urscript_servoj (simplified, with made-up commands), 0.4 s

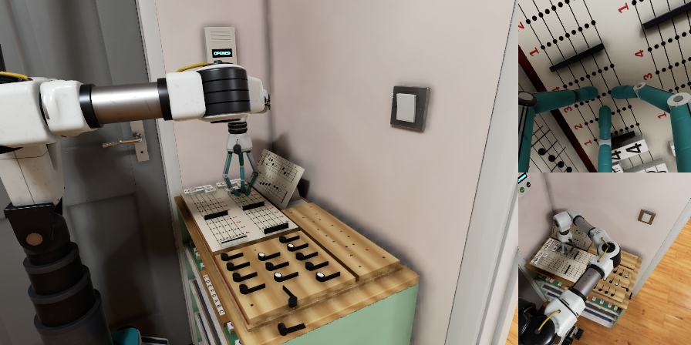R joints 97 15 -102 79 -86 80 115, 553 59 845, 0 0 -100, -63 78 0, 18, tips 0 -16 199, 13 8 199, -13 8 199. Torso joints 300. Base. Camera 280 -841 1249, 33 88 -34, 93 -37 -5
servoj([1.6949, 0.2582, -1.7745, 1.3802, -1.4942, 1.3889, 2.0041])
rq_move(229)
set_thumb([0.000, -0.016, 0.199])
set_index([0.013, 0.008, 0.199])
set_middle([-0.013, 0.008, 0.199])
set_torso([0.300])
set_base([0.000, 0.000, 0.0000])

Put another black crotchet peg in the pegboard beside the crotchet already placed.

servoj([1.7033, 0.5055, -1.7831, 1.4937, -1.5103, 1.3892, 0.8595])
rq_move(231)
set_thumb([0.000, -0.015, 0.199])
set_index([0.013, 0.007, 0.199])
set_middle([-0.013, 0.007, 0.199])
set_base([0.000, 0.000, -0.0002])
